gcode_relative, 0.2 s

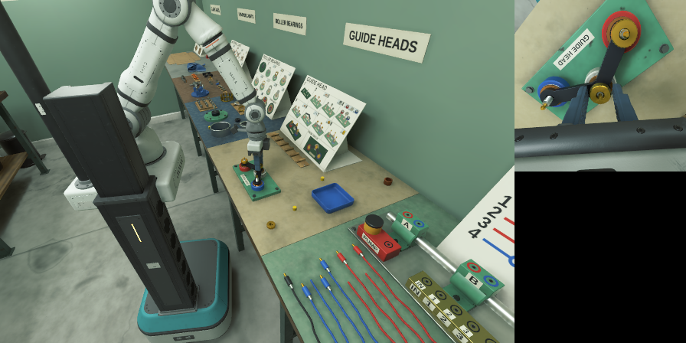R 10 -439 68, -1 0 -100, 95 -31 -1, 33. Base. Camera -805 -400 637, 80 -3 -59, -8 -99 -6

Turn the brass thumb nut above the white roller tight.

G91 G1 X0.0 Y0.0 Z0.0 A0.0 B0.0 C0.0 S16.9
